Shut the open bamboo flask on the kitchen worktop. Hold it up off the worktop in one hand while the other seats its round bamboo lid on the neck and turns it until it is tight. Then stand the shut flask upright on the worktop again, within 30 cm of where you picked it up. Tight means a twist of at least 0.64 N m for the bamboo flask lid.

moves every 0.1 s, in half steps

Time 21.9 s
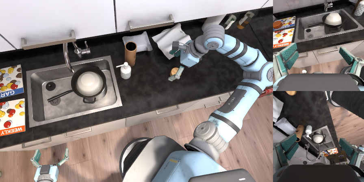C571 R549660333467594502481496402120e621627311 L411723243487555583599510509120e467704162

hold
R497502504
R487510520503504505500
R471524548508512513500
R454542578513520522500
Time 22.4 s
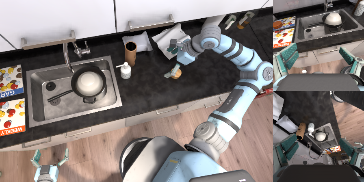C571 R545663340461592508475498403120e620630313 L411723243487555583599510509120e466704162

R439558602518528527500
R429570615520534531500e467606530
R426582619521538535500e454622522
R425590610523540536500
R434594595524542532500
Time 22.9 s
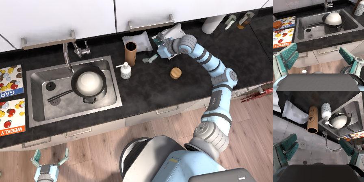C571 R529683366445577532450500413120e609662320 L411723243487555583599510509120e466705162

R445592575522540529500
R456588550519534523500
R469576530518526517500
R478560515514520514500
R487538506509514509500
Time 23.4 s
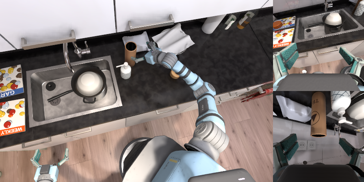C571 R518705379443559557429500430120e597687313 L411723243487555583599510509120e466705162

R494518501
hold
hold
R495504505500500500483
R490512515
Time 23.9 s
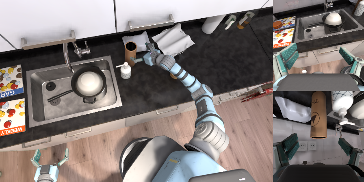C571 R516708380444557560427500432111e595691311 L411723243487555583599510509120e466705162

R482520526500502500500
R475528533
R469534536
R464538537
R467534532502500500500
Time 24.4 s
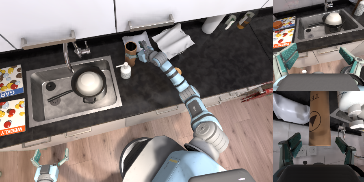C571 R508716390444558560427499432103e581695311 L411723243487555583599510509120e466705162

R474526525
R481520517
R488512510
R493506505
hold
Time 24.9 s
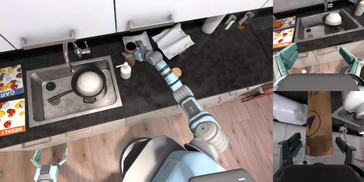C571 R504720393444557560427500432103e573695311 L411723243487555583599510509120e466705162

hold
R502498498500500500460
R500500500500500500460
R500500502500500500460
hold
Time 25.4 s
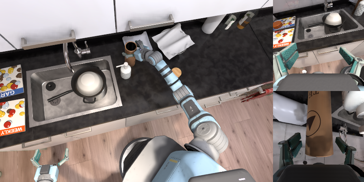C571 R504720393444557560427500432101e572695311 L411723243487555583599510509120e466705162

hold
R500500500500500500460
R500500500500500500460
R500500498500500500490
R500500500500500500490
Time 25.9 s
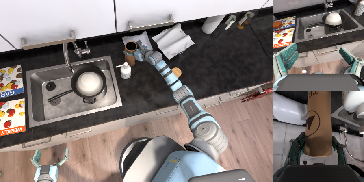C571 R504720393444557560427500432072e572695311 L411723243487555583599510509120e466705162

R500500500500500500490
hold
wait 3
R505488497498498500500 L507498507500502500487
R507476491498496498500 L514496514502506498500
R511460479501492494500 L523494526502512498500
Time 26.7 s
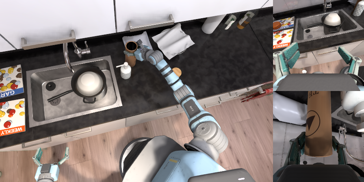C571 R505719393444558559427500431072e574694312 L412723244488555583599510508114e467705163

R517450466503486490500 L532492533503516496500
R521452451502480484500 L542488543505520497500
R521462438501474480500 L550484548507524497500
R522476432501470476500 L551486552505524495500
R518488432501468476500 L549486552505524495500
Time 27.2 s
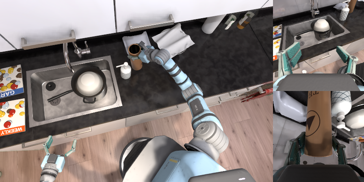C571 R511708379445567550442513419072e584692313 L423720257506551586599507489107e467706174

R512498431501468478500 L549486552505526495500
R505504426499466480500 L549486552505526497500
R493508420496466483500 L549486552507524497500
R482510415495464489500 L551486552507524495500
R467508408493462495500 L551486552505524495500
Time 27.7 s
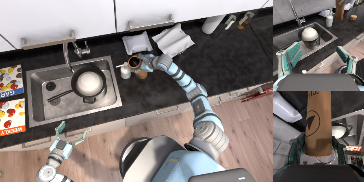C571 R511710359445576533471520406072e589692312 L437716272528546584594504467107e468704189

R453506406490462501500 L549484552505524497500
R441502409489464508500 L547484549505524497500
R432496409490466513500 L547486549505524495500
R430488411489470517500 L545486549505524495500
R424480410489472521500 L547486551507524497500
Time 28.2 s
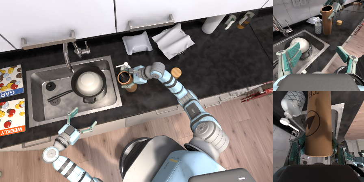C571 R497711337434575510498512401072e578701306 L449713284547541578585502448107e469698205

R424474414489474523500 L544486545505522497500
R425468418489474523500 L539488538505518497500
R432464425489478523500 L528490528502514498500
R441464433489482521500 L519492519502510498500
R455470449493486517500 L511496508
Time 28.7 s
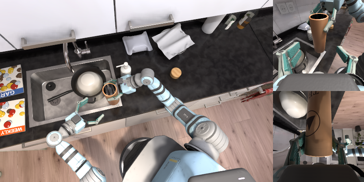C571 R476704315421559486519502402072e562706297 L459710296562536569574502433107e468689215

R470476467496490512500 L504498503
R486484482
R497492492
hold
R500498500 L500500498
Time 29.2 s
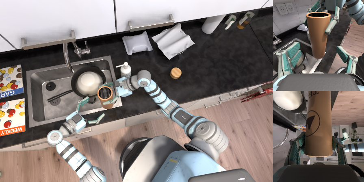C571 R472701310418555481523502403072e558706295 L460710296562536570574502433107e468689215

hold
hold
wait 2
R502498498
L502498498
R502498498
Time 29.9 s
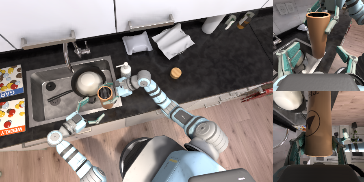C571 R472701310418555481523502403072e558706295 L460710296562536570574502433107e468690215

hold
hold
L505502505
L514508514
L523514526
L531518535
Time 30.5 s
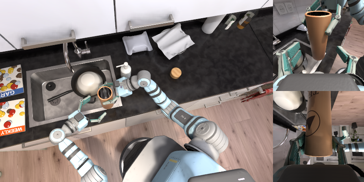C571 R472701310418555481523502403072e558706294 L462711299562536570574502433107e470689217

L538520542
L540522542
L535522537
L528518530
L521512521
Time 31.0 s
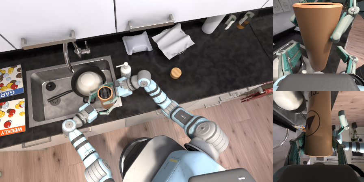C571 R472701310418555481523502403072e558706294 L472717309563536569574502432107e473685224

L512506514
hold
L502502500
L500500500500500502500
L500500500500500502460
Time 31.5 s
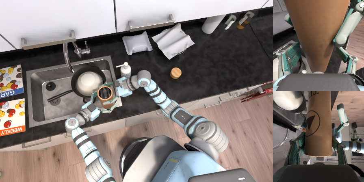C571 R472701310418555481524502403072e558706295 L474718311562536569574502433107e474683225

L500500500500500500460
L500500498500500500460
L500498498500500500460
L502498498500500500460
R500496500500500502500 L502500500500500500490
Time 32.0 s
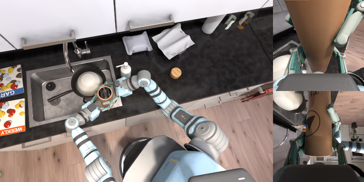C571 R472701310419555481524502403072e558706295 L474718311562536569574502433071e474683225

R500498500 L502500500500500500490
L500500498500500500490
hold
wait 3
R500498498500500500536
hold
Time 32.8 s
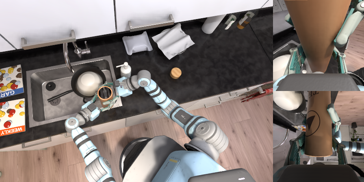C571 R472701310419555481524501403072e558706295 L474718311562536569574502433071e474683225

hold
hold
hold
hold
R506496501
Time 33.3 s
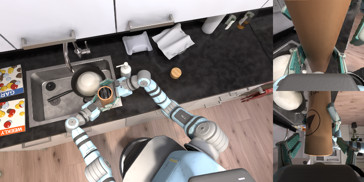C571 R472701310418555481524501403108e558706295 L474718311562536569574502433071e474683225

R514490504
R529484508502498500500
R547480513504494499500
R564482519507490495500
R577486525512484490500
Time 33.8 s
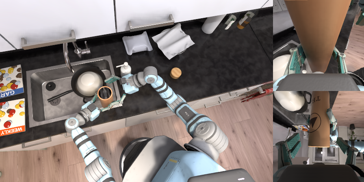C571 R479697312419556480526503404108e568703303 L473718311562536569574502433071e474683225

R584498532516478486500 L500498500
R588510537518472484500 L498498500500500502500
R587522541521470483500 L488498496497498504500
R587528543521470483500 L475498492495496505500
R583530542521472483500 L460496486493492509500
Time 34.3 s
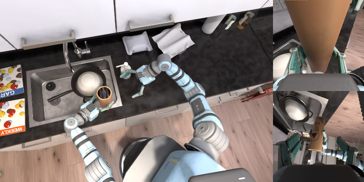C571 R504700323434570474550515415108e588690314 L471718311560539569575503434071e473683224

R583532542521472483500 L444496482488490514500
R584534545521472483500 L434498480488490516500
R584536545521472483500 L430498480488488516500
R584538545521472481500 L426496479485486518500
R582538544521474481500 L428496479485488518500
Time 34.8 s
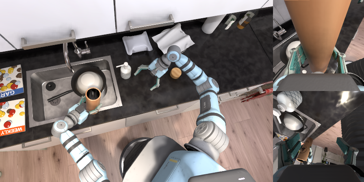C571 R526709335452583473572520434108e599680317 L454718306546556569581506441071e468681222

R586540547523472481500 L430494480488488516500
R584540547523472481500 L440496481488488514500
R584540545523472481500 L454496485490492513500
R584538545523472481500 L469496489493494509500
R584540547523472481500 L483496493
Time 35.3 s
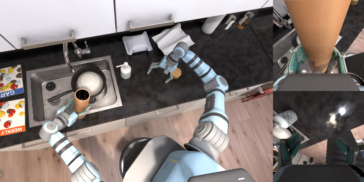C571 R548719348471594481589519459108e607674317 L439717301533567566584510447071e463676221

R584542547521472481500 L492496497
R581540544521472481500 L498498500500500502500
R579540544523472481500 L500498500
R579540544523472481500
R579540544523472481500
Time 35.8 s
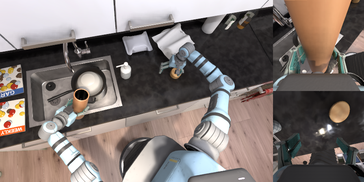C571 R569730360489599494599510486108e611671315 L438717301532568566585511448071e463676221

R573540541523472481500
R567542538523472481500
R556536530521476483500
R543530522518480486500
R530522514514486490500
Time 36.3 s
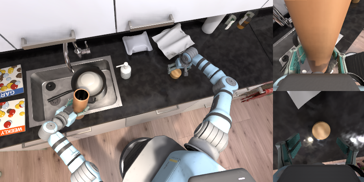C571 R584740369502599510599497510108e615671313 L438717301532568566585511448071e463676221

R515514508507492493500
R508506503505496497500
L500498498
hold
hold
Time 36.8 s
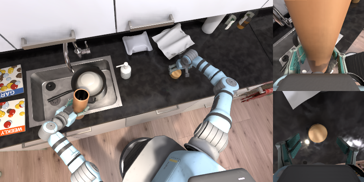C571 R587742370505599514599493514108e615671313 L438717301532568566585511448071e463676221

R504508503498500500500
R505518507496500501500
R505530509493502503500
R505540511492502503500
R501548506487500504500
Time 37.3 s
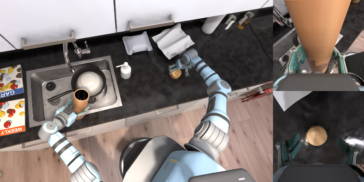C571 R588748372503600509599496513108e609679313 L438717301532568566585511448071e463676221

R496548499487500504500
R494536497490500503500
R494524497494498501460
R496512497498498500460
R500504498500500498460
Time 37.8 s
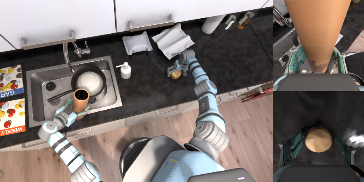C571 R586757372500600500599500515094e598684315 L438717301532568566585511448071e463676221

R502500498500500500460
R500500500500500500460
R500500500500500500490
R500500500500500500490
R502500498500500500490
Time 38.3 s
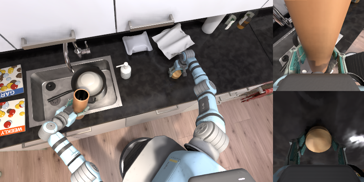C571 R587757372500600500599500515073e597684315 L438717301532568566585511448071e463676221

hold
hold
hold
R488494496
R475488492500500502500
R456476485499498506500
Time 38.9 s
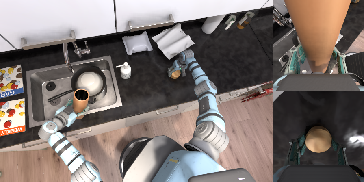C571 R584756372500600500599500515073e598685314 L439717301532568566585511448071e463676221

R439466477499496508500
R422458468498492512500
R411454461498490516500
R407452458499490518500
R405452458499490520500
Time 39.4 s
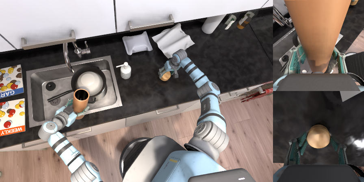C571 R563745364490600501597509521074e602685313 L438717301532568566585511448071e463676221

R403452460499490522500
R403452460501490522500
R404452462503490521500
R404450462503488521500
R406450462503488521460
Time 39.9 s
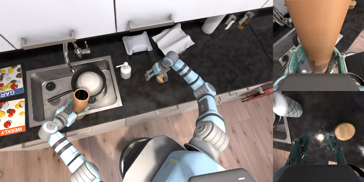C571 R538732353473596502592525531063e597688312 L438717301532568566585511448071e463676221

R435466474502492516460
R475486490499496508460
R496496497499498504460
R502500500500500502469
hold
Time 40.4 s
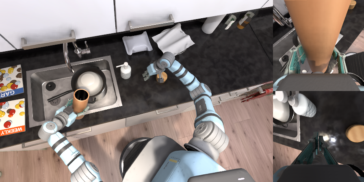C571 R530728350467594502589531534000e593690312 L438717301532568566585511448071e463676221

hold
R502500498500500500540
R512504502503502496540
R525510508503502492540
R546522517506504487540
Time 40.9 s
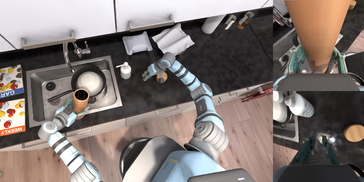C571 R532729351469595503590528534032e595689312 L438717301532568566585511448071e463676221

R566530522509506483540
R583538528511508477540
R590540531512508473540
R589536529512506475523
R575528523509506479500
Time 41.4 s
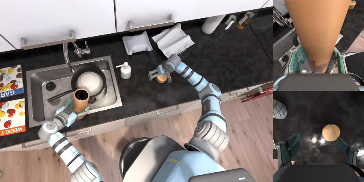C571 R553739359489598513595507530109e604686311 L439717301532568566585511448071e463676221

R554520516507504483500
R533514511506502489500
R516506504503502494500
hold
R500498498
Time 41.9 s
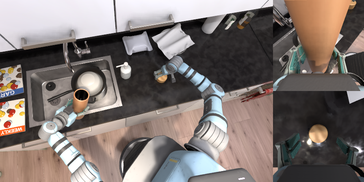C571 R561742362497599517596498528109e606685310 L438717301532568566585511448071e463676221

hold
R500502498
R502508502498500500500
R503516505494500499500
R503530508490502499500
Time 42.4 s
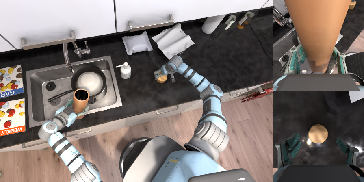C571 R562744362498599515596498528109e605687310 L438717301532568566585511448071e463676221

R501540510488502498500
R499546506486500496500
R498546502486498496500
R496536499488500498500
R498522500492500499460
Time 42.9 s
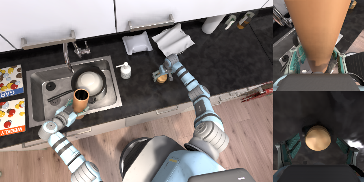C571 R561756364500600501596500528109e592693311 L438717301532568566585511448071e463676221

R500510498498500500460
R500504498500500500460
R500500498502500500460
R500498500502500500460
R502498500500500500490
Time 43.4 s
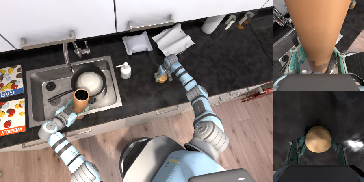C571 R561757363500600500596500528073e590693311 L438717301532568566585511448071e463676221

R500500500500500500490
R500500500500500500490
hold
hold
R493490495
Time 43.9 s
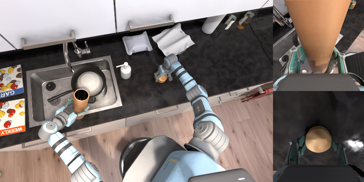C571 R561757364500600500596500528073e590693311 L438717301532568566585511448071e463676221

R483478493501498504500
R467462487501496508500
R450448481500496514500
R433438474501494518500
R422434466501494520500
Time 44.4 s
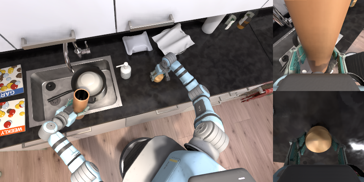C571 R552748361493600502595506530073e592692311 L439717301532568566585511448071e463676221

R416436464501492522500
R412438463501492522500
R410438465502492525500
R410438465502492525500
R408438464502490525500
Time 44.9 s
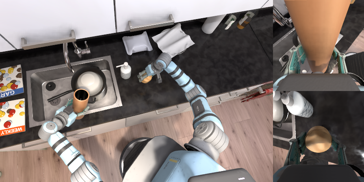C571 R530731351474596504590523537073e587693311 L438717301532568566585511448071e463676221

R408438466503490523500
R408438466503490523500
R410440469503492521500
R407440472501492518500
R409440475502492516500
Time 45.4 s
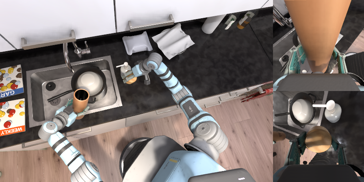C571 R502713342455589503580539546073e569695310 L438717301532568566585511448071e463676221

R409438475500492514500
R408438477498492512500
R406438480497492510500
R408440481497494506500
R410440477494494501500
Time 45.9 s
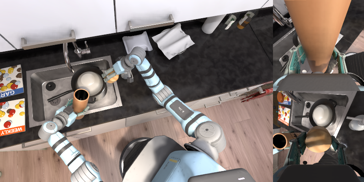C571 R477697337448585497573546550073e542687307 L438717301532568566585511448071e463676221

R411442471492492499500
R417448462489492494500
R424454451488490488500
R436462438486490484500
R448468430484488482500
